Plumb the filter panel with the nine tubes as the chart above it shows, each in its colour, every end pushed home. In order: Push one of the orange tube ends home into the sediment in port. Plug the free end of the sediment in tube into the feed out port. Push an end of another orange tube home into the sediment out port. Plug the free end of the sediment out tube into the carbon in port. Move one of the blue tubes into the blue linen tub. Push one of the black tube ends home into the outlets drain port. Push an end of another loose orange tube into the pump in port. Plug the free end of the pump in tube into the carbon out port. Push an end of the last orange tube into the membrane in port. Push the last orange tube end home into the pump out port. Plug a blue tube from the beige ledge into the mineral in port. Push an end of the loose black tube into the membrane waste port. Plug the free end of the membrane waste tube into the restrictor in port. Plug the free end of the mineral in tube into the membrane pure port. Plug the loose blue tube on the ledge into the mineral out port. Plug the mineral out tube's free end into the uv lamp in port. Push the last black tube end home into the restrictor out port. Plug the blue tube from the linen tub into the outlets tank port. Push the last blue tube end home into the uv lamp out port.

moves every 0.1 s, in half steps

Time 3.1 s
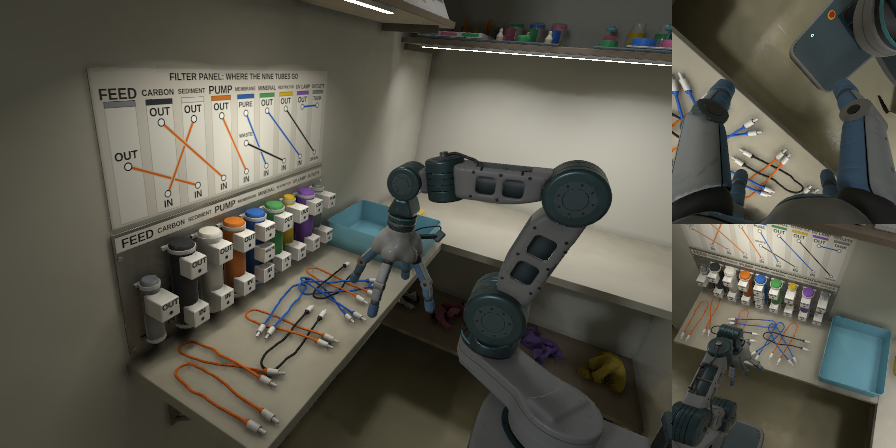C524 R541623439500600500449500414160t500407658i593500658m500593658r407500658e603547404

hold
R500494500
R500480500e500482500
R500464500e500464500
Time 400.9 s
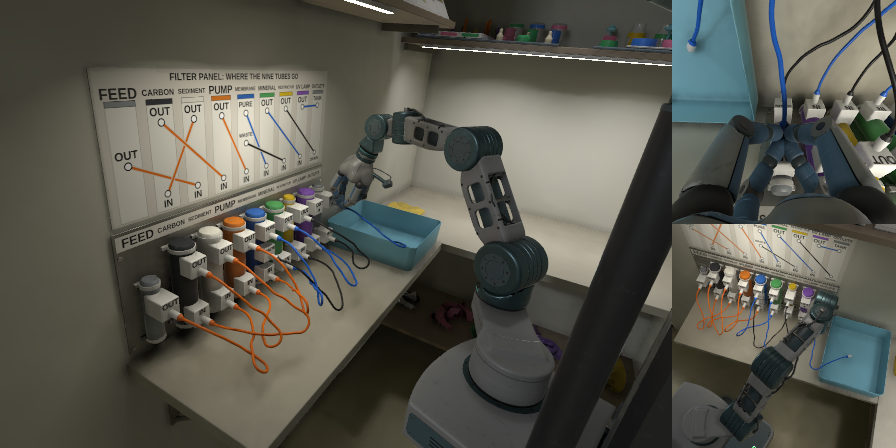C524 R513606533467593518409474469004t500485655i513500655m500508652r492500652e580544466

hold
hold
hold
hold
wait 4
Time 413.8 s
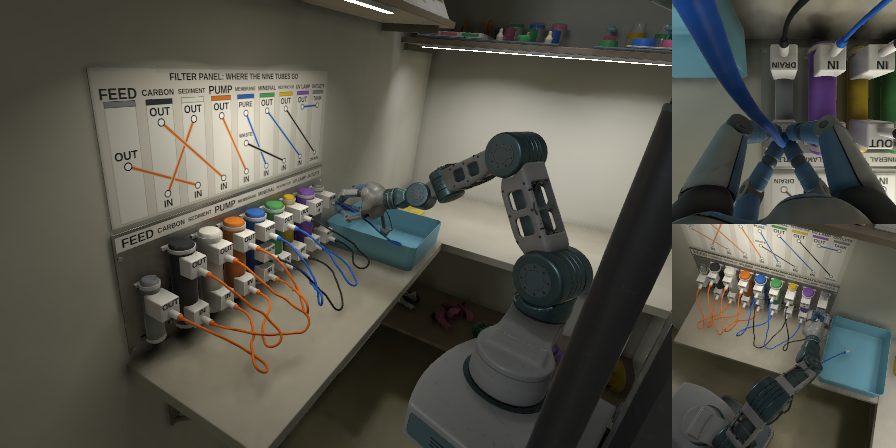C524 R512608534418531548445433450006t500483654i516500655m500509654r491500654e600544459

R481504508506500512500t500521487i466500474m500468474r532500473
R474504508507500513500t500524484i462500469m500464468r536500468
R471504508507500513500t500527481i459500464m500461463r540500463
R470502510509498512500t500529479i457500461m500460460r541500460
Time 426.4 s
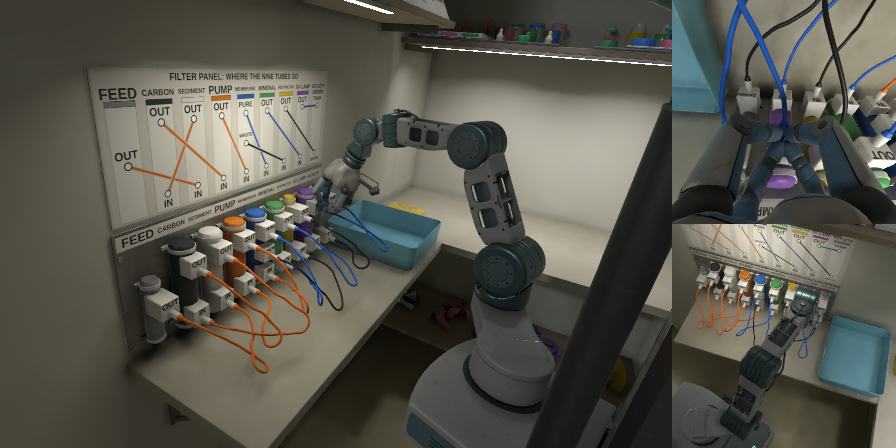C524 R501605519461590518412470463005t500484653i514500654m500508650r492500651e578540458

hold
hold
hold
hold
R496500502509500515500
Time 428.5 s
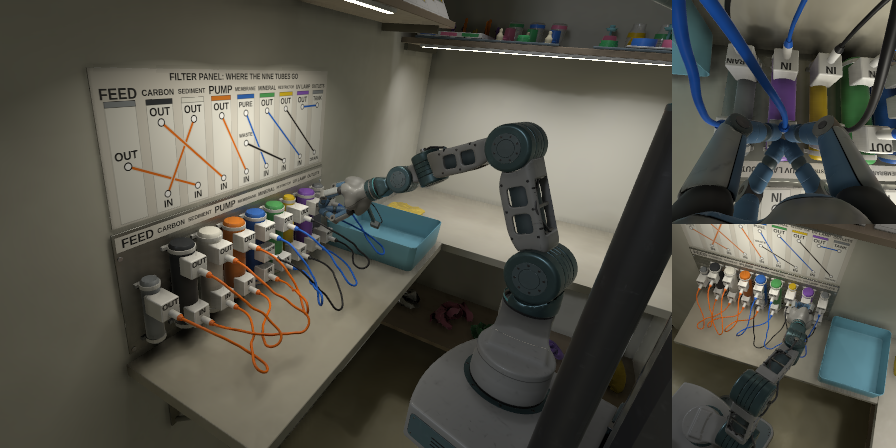C524 R500605519424551541435443450006t500483653i514500654m500508650r492500651e595538450

hold
hold
hold
hold
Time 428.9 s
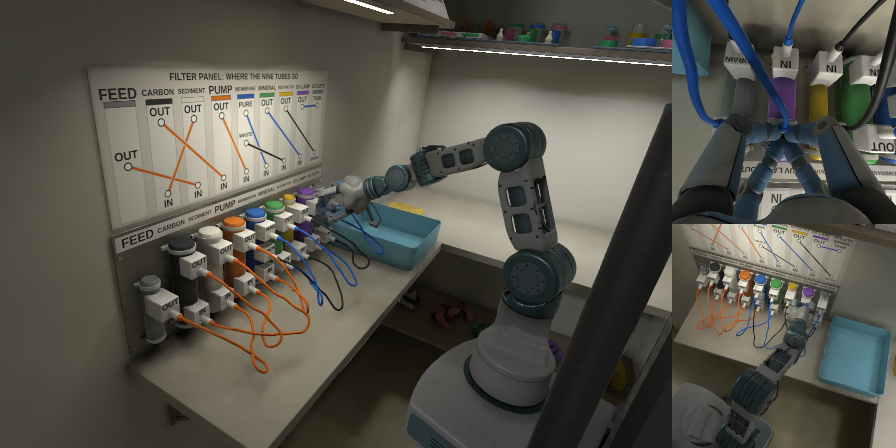C524 R499605519424551540435443450006t500483654i514500654m500508650r492500650e594538451

hold
R488500503502500501500
R494500501t500529480i460500463m500467470r533500469
R501500498500498500500t500521487i470500475m500477481r523500481
R506500495t500503498i494500495m500500499r499500499
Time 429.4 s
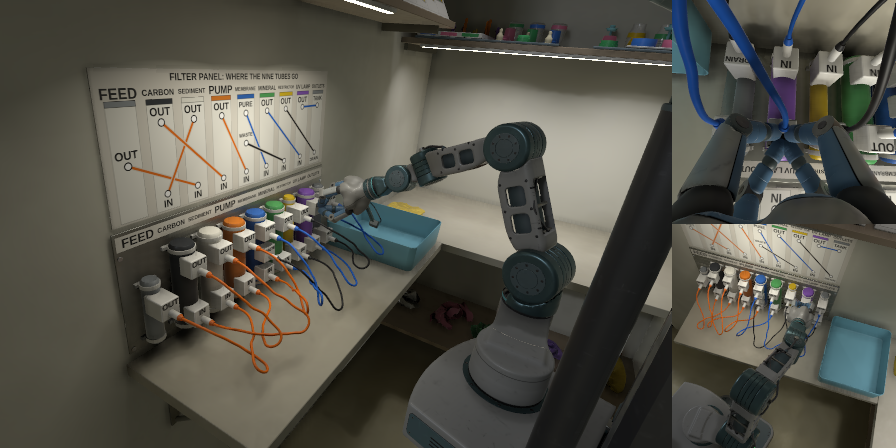C524 R499605519424551540435443449007t500483654i514500654m500508650r492500650e595538450

R511500493500500500500t500489504i513500503m500519507r480500507
R515498491t500487504i517500504m500520507r479500507
R515498491t500486504i520500505
R509498495t500495502i510500503m500507503r488500504
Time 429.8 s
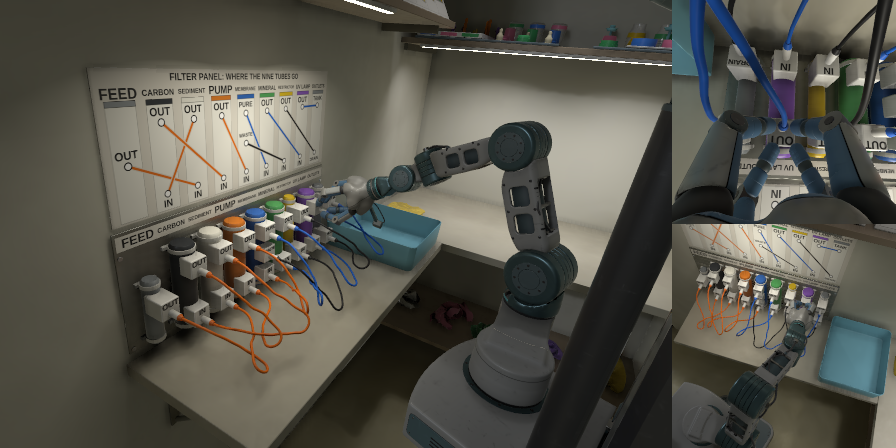C524 R502604518424551541435443449036t500471657i527500657m500526657r475500656e597537449

R509504495502504507500t500501500i501500501r496500502
R511508496503506515500t500504500i497500500r500500501
R511516496504508524500m500499500r502500500
R508520496506508525500
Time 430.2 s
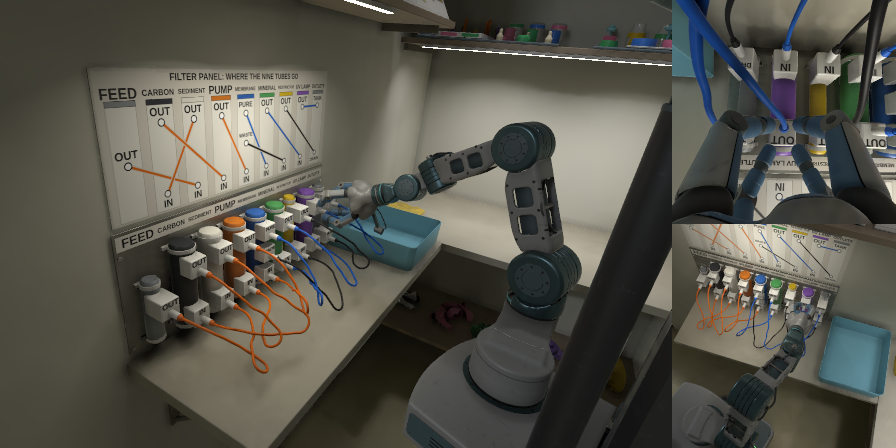C524 R504606517421542544439438450036t500472658i528500658m500528658r472500658e598538448

R507514498504506518500i499500500
R502506497503504510500
hold
hold
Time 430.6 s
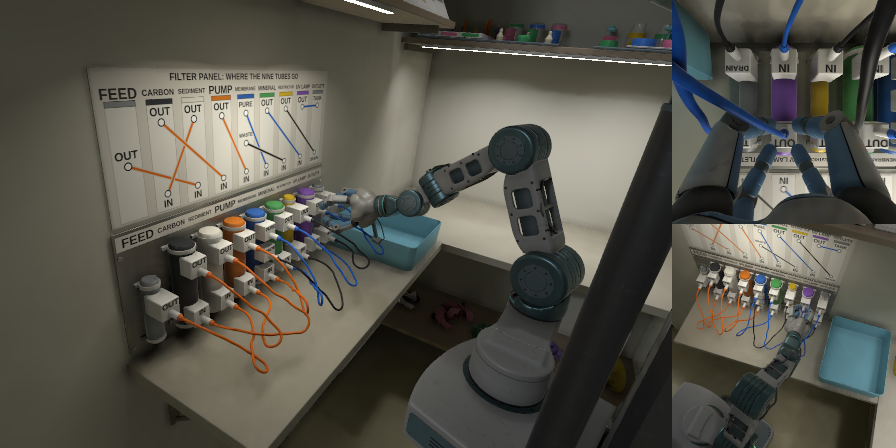C524 R504608517419534548443434451035t500473658i528500658m500527658r472500658e597539449

hold
R496500505t500501500i499500500m500499500r501500500
R491498508497500500500
hold
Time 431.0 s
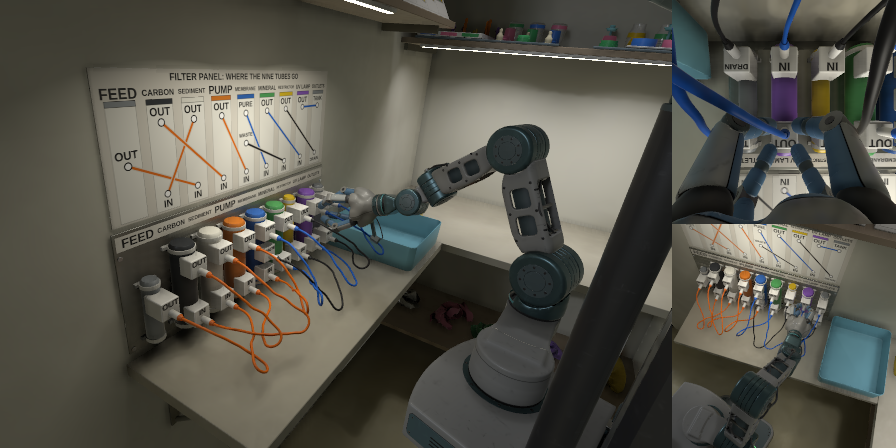C524 R503607518419534548443433452034t500474658i527500658m500527658r473500658e597539450

R497500500
hold
Rt500506500i489500500m500489500r511500500
Rr506500500
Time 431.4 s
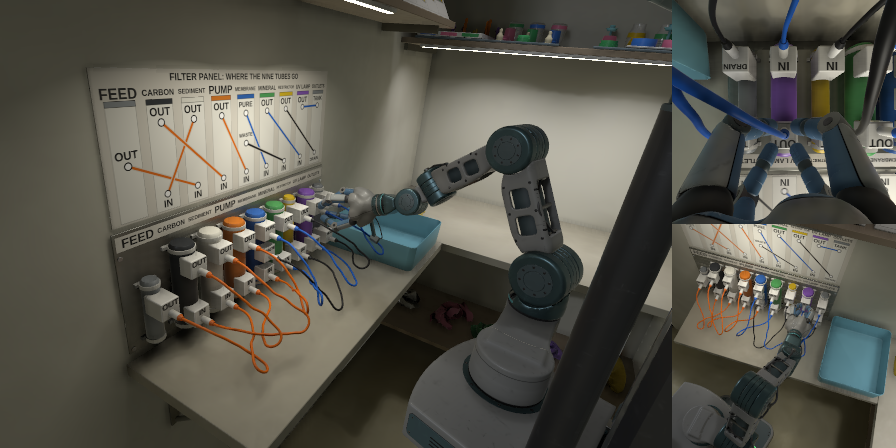C524 R503608518419534548443433452026t500477658i522500658m500522658r478500658e596539450

Rt500506500i494500500m500494500r506500500
Rt500506499i498500499m500496499r505500499
Rt500509496i486500493m500487493r515500493
Rt500517490i471500483m500473483r528500483
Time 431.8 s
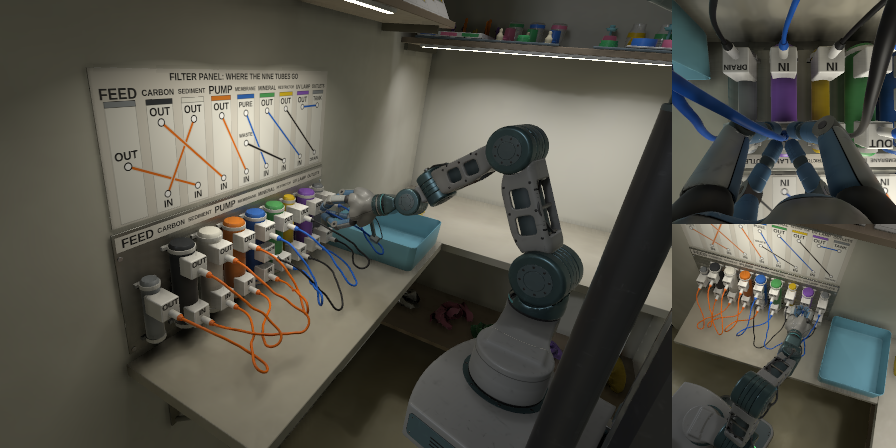C524 R503608518419534548443433452010t500483657i517500657m500512655r488500655e596539450

Rt500513492i476500486m500479487r521500487
Rm500486491r514500491
Rt500518489i470500480m500478485r522500485
Rt500523486i463500473m500471478r529500478
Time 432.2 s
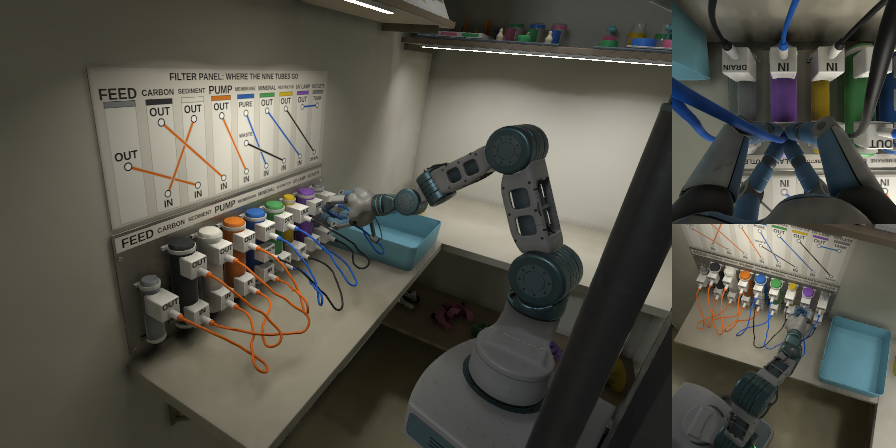C524 R503608518419535548443433452007t500484656i516500656m500509654r490500654e596539450

R498498503503500502500t500523485i463500472m500471477r529500477
R492500504505500509500m500470476
R487500507506500512500t500524484i462500470m500469474r531500475
R480500510507500513500t500527481i458500464m500465469r534500469
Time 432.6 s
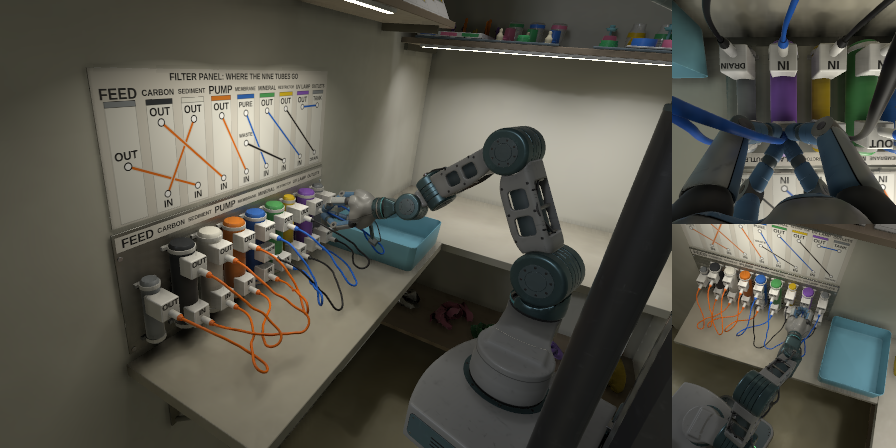C524 R503608518417529548447432450006t500484655i515500656m500508653r491500653e595540452

R474500510509500515500t500530478i454500458m500462464r538500464
R474500510509500515500t500532476i453500455m500460461r539500461
R473498512507500511500
R471498511t500531477
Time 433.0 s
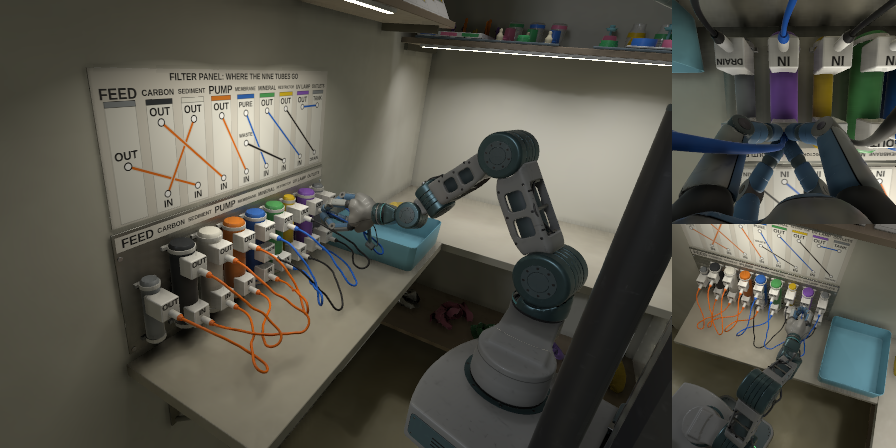C524 R502608518416521550451431447005t500484654i515500656m500509653r491500653e594543455

R467498513500498497500
R465496513495498491500
R465496513495498491500
hold
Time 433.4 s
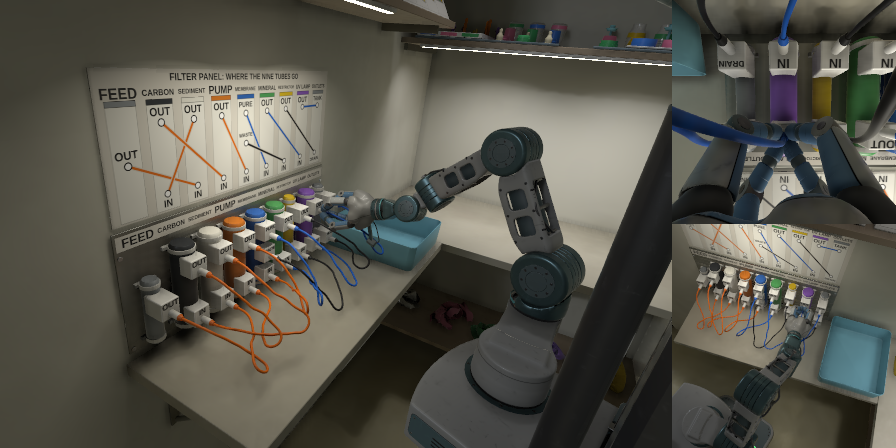C524 R502608518417529549447432450005t500484654i515500656m500508653r491500653e594541453

hold
hold
R471500511502500501500
R477500507
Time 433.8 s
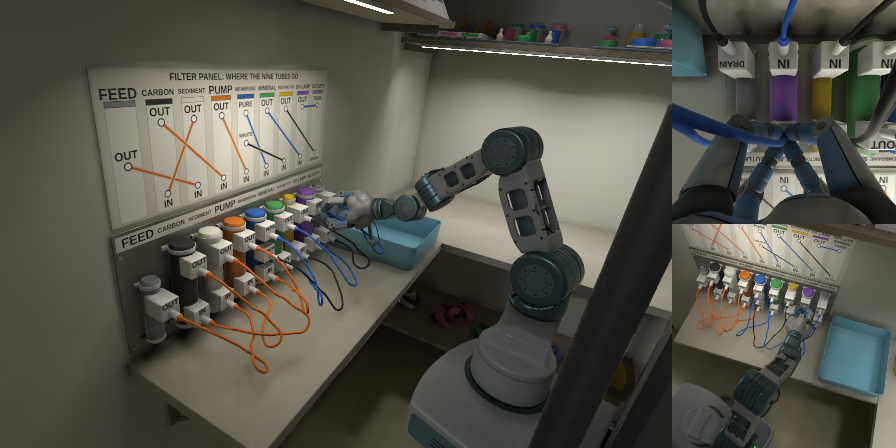C524 R502608518418529549446432450005t500484654i515500656m500508653r491500653e594541453

R486500505
R493502502t500525484i461500469m500468473r532500473
R497502500500498500500t500509496i485500492m500488493r512500493
R500502500t500499500i501500500m500501500r499500500
